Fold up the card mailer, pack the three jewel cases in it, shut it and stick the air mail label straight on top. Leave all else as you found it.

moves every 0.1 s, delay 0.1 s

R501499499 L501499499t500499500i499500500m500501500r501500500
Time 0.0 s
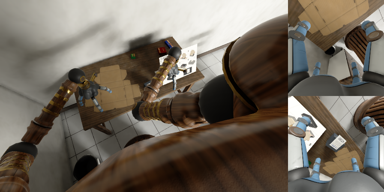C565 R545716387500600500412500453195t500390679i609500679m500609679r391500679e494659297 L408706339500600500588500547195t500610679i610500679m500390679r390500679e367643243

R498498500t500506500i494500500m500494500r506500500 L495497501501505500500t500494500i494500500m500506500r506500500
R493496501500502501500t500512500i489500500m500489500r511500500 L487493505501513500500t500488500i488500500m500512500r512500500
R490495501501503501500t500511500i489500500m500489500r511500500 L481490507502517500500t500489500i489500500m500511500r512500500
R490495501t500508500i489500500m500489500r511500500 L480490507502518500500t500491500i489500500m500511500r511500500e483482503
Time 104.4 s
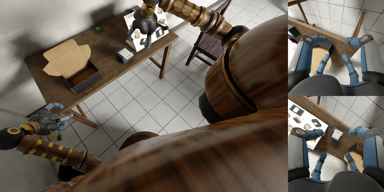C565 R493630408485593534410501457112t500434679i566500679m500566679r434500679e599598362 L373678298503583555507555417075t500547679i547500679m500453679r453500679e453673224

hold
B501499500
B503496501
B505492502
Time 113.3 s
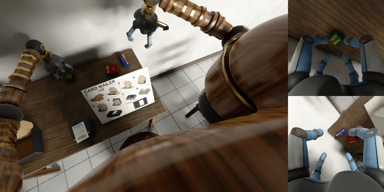C565 R494630407485593534410501457112t500434679i566500679m500566679r434500679e600598361 L341696388493599512513513402075t500547679i547500679m500453679r453500679e361615276

Le493481506
Le494481507
Le495480507
Le496481508
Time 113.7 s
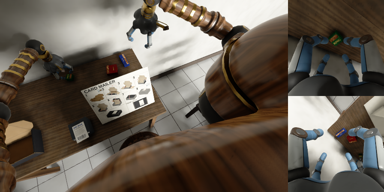C565 R494630407485593534410501457112t500434679i566500679m500566679r434500679e600598361 L341696388493599512513513402075t500547679i547500679m500453679r453500679e356605276

hold
hold
hold
L500502498
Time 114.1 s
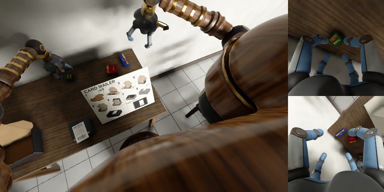C565 R494629407485593534410501457112t500434679i566500679m500566679r434500679e600598361 L341696388493599512513513402075t500547679i547500679m500453679r453500679e355602277

L501515500500502500500e511505510
L502528501500504500500e516509514
L503530501500503501500
L502525500500502501500
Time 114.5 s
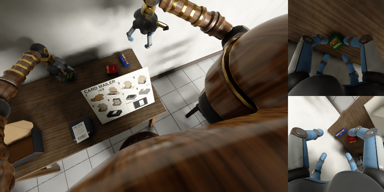C565 R494630407485593534410501457112t500434679i566500679m500566679r434500679e600598361 L341705388494599512509512401075t500547679i547500679m500453679r453500679e358604279

L501522499
L500520497
L500511498
hold
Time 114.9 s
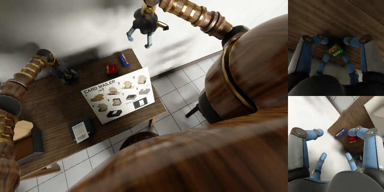C565 R494630407485593534410501457112t500434679i566500679m500566679r434500679e600598361 L341714388493599512508512401075t500547679i547500679m500453679r453500679e363609282

hold
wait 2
L500498498
hold
hold
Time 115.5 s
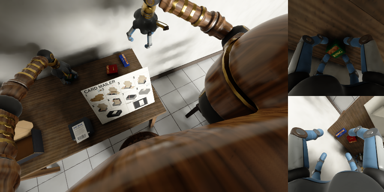C565 R494630407485593534410501457112t500434679i566500679m500566679r434500679e600598361 L341715388493599512508513401075t500547679i547500679m500453679r453500679e363610282

L501499498
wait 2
Lt500494500i494500500m500506500r506500500
Lt500489500i488500500m500512500r511500500
Lt500488500i487500500m500512500r512500500
Lt500488500i487500500m500513500r512500500
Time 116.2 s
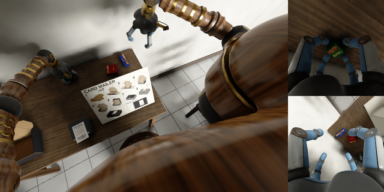C565 R494630407485593534410501457112t500434679i566500679m500566679r434500679e600598361 L341714388493599512508513401064t500541679i542500679m500458679r458500679e363610282

Lt500494500i495500499m500505499r506500499
Lt500493497i488500495m500512495r512500495
Lt500482490i473500485m500527485r526500486
Lt500472483i460500474m500540474r539500475
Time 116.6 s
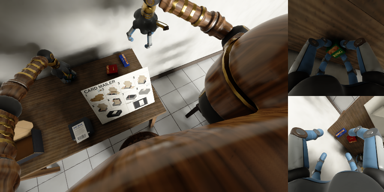C565 R494630407485593534410501457112t500434679i566500679m500566679r434500679e600598361 L341714388493599512508513401046t500533679i533500679m500466679r467500679e363610282

Lt500472483i459500473m499541474r540500474
Li460500474r539500475
Lm500539476r539500476
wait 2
L500484498
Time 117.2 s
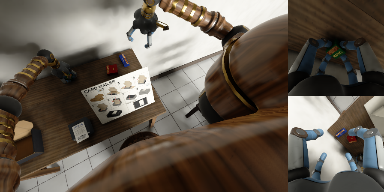C565 R494630407485593534410501457112t500434679i566500679m500566679r434500679e600598361 L341714388493599512508513401042t500530677i531500678m501468677r469500677e363610282

L500471496
L502468487e481487485
L505472475500501499500e475490474
L507479462500503499500e473498462
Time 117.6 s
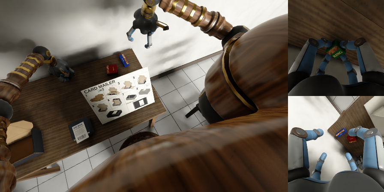C565 R494630407485593534410501457112t500434679i566500679m500566679r434500679e600598360 L342705386493599512508513401042t500530677i531500678m501468677r469500677e356606276

L509486452500504499500e474503455
L510489448499503499500e477502453
L510490448499503499500e481502455
L510491448499504499500e484501456
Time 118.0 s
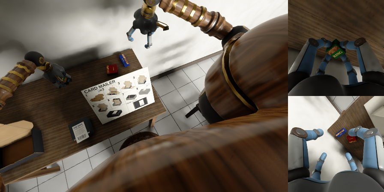C565 R494630407485593534410501457112t500434679i566500679m500566679r434500679e601598361 L346698367493599514503514401042t500530677i531500678m501468677r469500677e344606255

L510490448499503499500e486500456
L511490448499503499500e489500457
L511490448499504499500e491498457
L510490449499504499500e493496458
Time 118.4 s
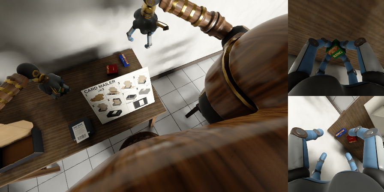C565 R494630407485593534410501457112t500434679i566500679m500566679r434500679e601598361 L351693345494599514498514401042t500530677i531500678m501468677r469500677e337606233

L510490449499503499500e495496458
L511491448498503499500e497496459
L511491448498503499500e498494457
L510490449499504499500e500492456
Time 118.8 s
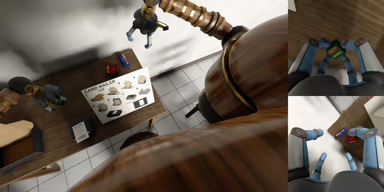C565 R494630408485593534410501457112t500434679i566500679m500566679r434500679e600598361 L355689322495599514493514401042t500530677i531500678m501468677r469500677e334604212

L509490448499504499500e502490455
L506491448499504499500e504489453
L500492448499504500500e506486452
L491494449499504500500e508482451
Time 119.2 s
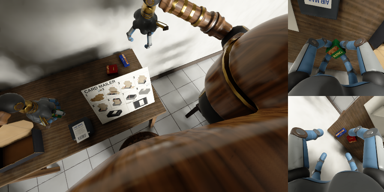C565 R494630408485593534410501457112t500434679i566500679m500566679r434500679e600598361 L359685300496599514487514402042t500530677i531500678m501468677r469500677e335600190

L483496451499505499500
L474499455499506499500
L467500460499506500500
L462502464499505500500
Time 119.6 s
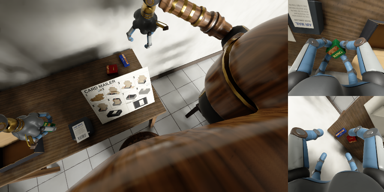C565 R493630408485593534410501457112t500434679i566500679m500566679r434500679e600598362 L351684279497599514480513403042t500530677i531500678m501468677r469500677e340592168

L460503467500505499500
L458503470500505499500
L457502472500504500500e505485487
L455502474500502501500e503487491
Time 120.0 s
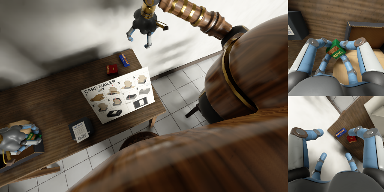C565 R493630408485593534410501457112t500434679i566500679m500566679r434500679e600598362 L333685264499599514472513405042t500530677i531500678m501468677r469500677e346585155

L454503476
L453503478
L453503480
L454503480e496500506
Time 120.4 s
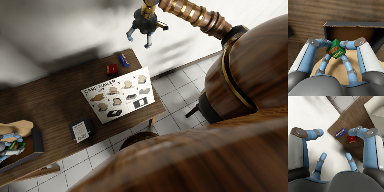C565 R493630408485593534410501457112t500434679i566500679m500566679r434500679e600598362 L312687254499599514470513406042t500530677i531500678m501468677r469500677e347581151

L454503480e495499507
L453503480e495502508
L457502482e494503510
L474501488
